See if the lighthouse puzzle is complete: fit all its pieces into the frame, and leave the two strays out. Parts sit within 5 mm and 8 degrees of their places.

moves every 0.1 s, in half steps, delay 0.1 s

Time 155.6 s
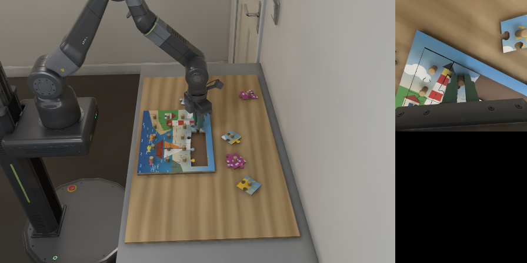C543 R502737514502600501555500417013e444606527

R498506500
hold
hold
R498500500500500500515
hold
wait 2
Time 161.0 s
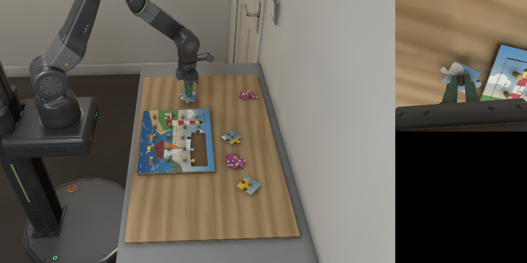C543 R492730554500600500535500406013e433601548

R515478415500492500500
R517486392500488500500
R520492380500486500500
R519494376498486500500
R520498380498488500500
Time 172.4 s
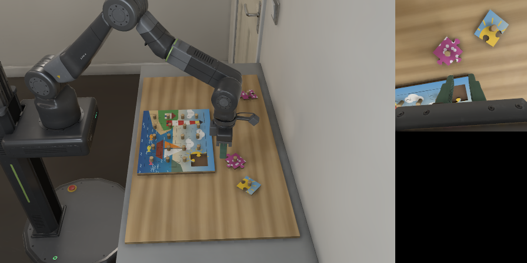C543 R526724462499600500495500400028e454620500

R570504432500490498500
R563504439500492498500
R547510454498492498500
R530512471
R515506490500498498500
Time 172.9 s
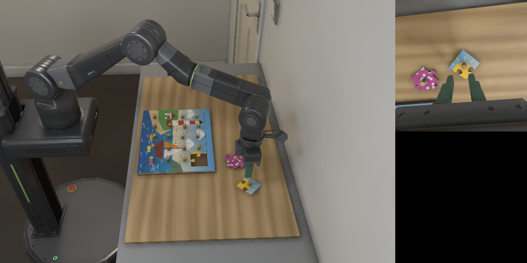C543 R541727446500600500503500400028e464639492

R502500498
hold
R498498502
R500502502
R500524500
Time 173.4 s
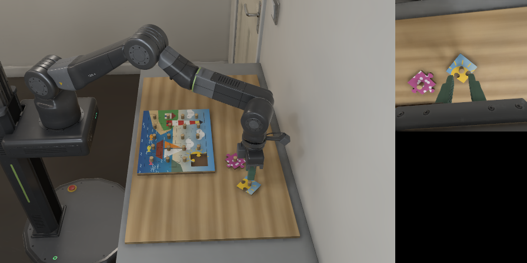C543 R541728446500600500503500400028e465641491

R502546500
R500550500
R500538500
R496524501
R496510503
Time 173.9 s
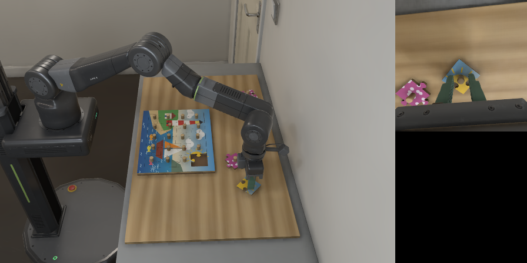C543 R542739446500600500503500400028e467646490

R498502502
hold
hold
R498496502500500500473
hold
hold
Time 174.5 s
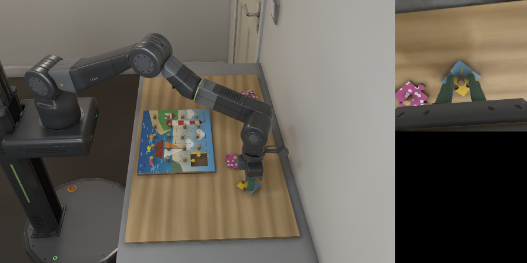C543 R542739446500600500503500400028e467647490

hold
hold
hold
hold
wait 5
R496466503
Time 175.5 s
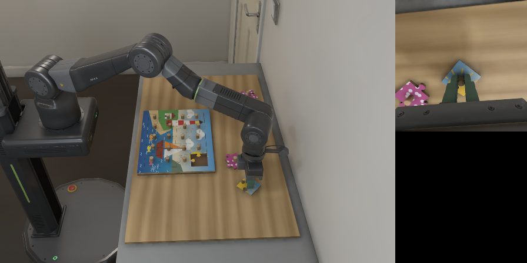C543 R542739446500600500503500400013e467647490

R493436505500502500500
R478438514500512500500
R460464527500522500500
R439478540500534500500
R423484551500542502500
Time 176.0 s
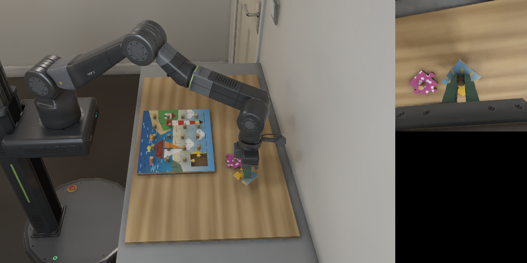C543 R536728450501600500491500400013e460631494

R414488556500548502500
R412494558500550500500
R414498556500550500500
R419500553500546502500
R432504545500538502500
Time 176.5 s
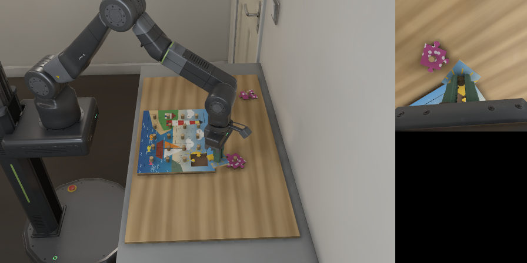C543 R513726465501600500447500415013e447611503

R445506535500530500500
R463512524500520500500
R478518516500512500500
R491532506
R496540501
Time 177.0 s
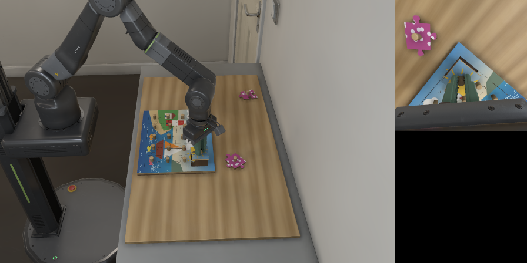C543 R503730473500600500430500428013e444608505

R498528500
hold
R498498502500500500500
hold
hold
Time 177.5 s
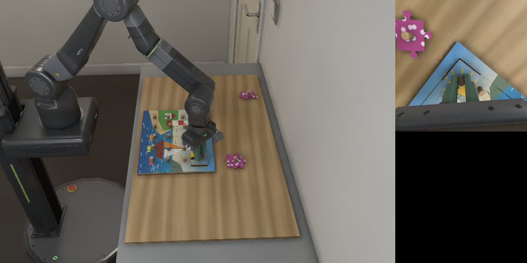C543 R502736473500600500430500428013e446610505

hold
R498500500
R498504500
R498508500
R498508502500502500500
R498508502
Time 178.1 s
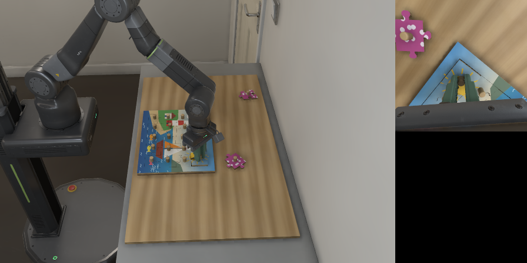C543 R503737472500600500430500428013e447611504

hold
hold
hold
R498498500500500500515
hold
hold
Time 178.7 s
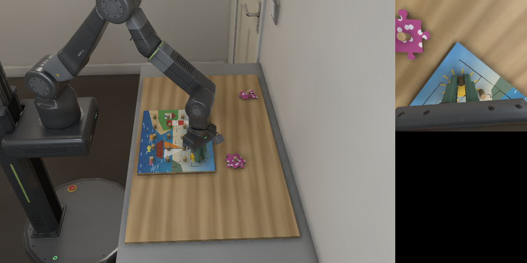C543 R503738473500600500430500429018e447612504

hold
hold
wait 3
R496472501
R494446503500498500540
R482442513500490498540
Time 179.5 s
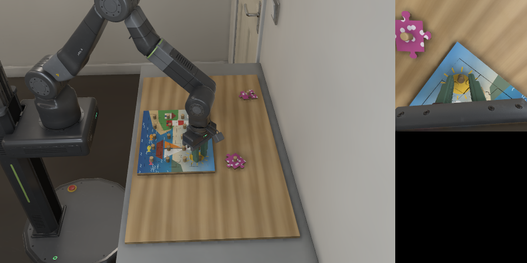C543 R502732473500600500430500429028e444609505

R468450525500480500540
R451444536500470500540
R438432544500462500540
R429422550500456500540
R427418552500454500528
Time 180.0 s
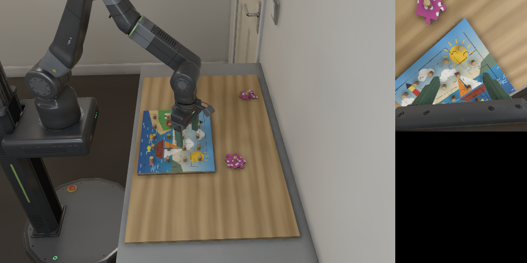C543 R488715483500600500455500411102e426594513

R427418552500454500500
R427420552500454502500
R433424549500458502500
R440432542500464502500
R454450531500472502500
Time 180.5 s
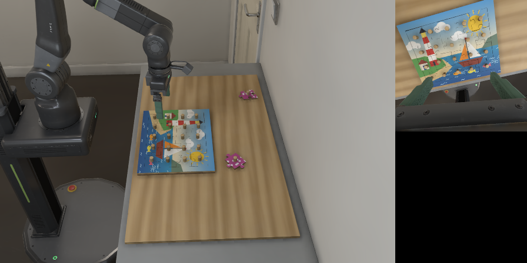C543 R470694496500600500494500400110e398583521

R469468521500480500500
R485484510
hold
hold
hold
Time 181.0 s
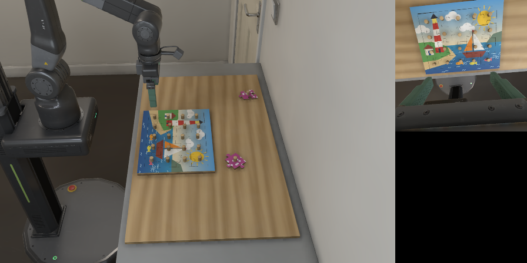C543 R466690499500600500503500400110e391581523

R498498500
hold
hold
hold
hold
hold
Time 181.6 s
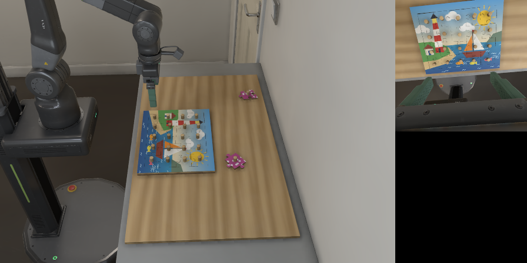C543 R466690499500600500503500400110e391581523

hold
hold
hold
hold
hold
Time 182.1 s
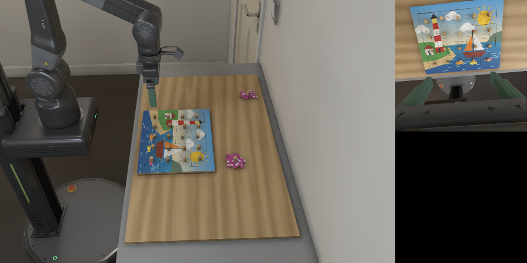C543 R466690499500600500503500400110e391581523

done
